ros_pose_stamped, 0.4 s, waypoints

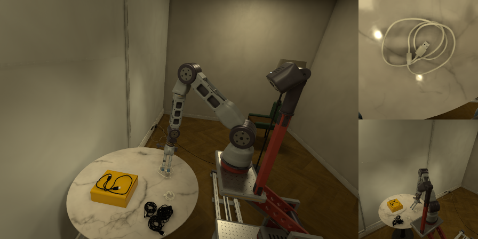R 644 -133 88, 13 0 -99, 13 -99 2, 126, tips 18 -99 128, 18 102 129, -18 101 129, -18 -101 130. Base. Camera 499 826 835, 8 -92 -39, -99 -13 9
pose: {position: {x: 0.6435, y: -0.1333, z: 0.0884}, orientation: {x: 0.996, y: 0.066, z: 0.063, w: 0.006}}
gripper: {position: 0.1261}
thumb: {thumb_x: 0.0183, thumb_y: -0.0993, thumb_z: 0.1278}
index: {index_x: 0.0184, index_y: 0.1018, index_z: 0.1293}
middle: {middle_x: -0.0184, middle_y: 0.1014, middle_z: 0.1292}
ring: {ring_x: -0.0184, ring_y: -0.1006, ring_z: 0.1297}
base: {forward: 0.0000, left: 0.0000, turn_left: 0.000}

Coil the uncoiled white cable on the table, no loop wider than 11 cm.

pose: {position: {x: 0.6400, y: -0.1345, z: 0.0567}, orientation: {x: 0.996, y: 0.066, z: 0.063, w: 0.006}}
thumb: {thumb_x: 0.0183, thumb_y: -0.0943, thumb_z: 0.1328}
index: {index_x: 0.0184, index_y: 0.0902, index_z: 0.1357}
middle: {middle_x: -0.0184, middle_y: 0.0952, middle_z: 0.1333}
ring: {ring_x: -0.0184, ring_y: -0.0944, ring_z: 0.1339}
base: {forward: 0.0000, left: 0.0007, turn_left: 0.000}
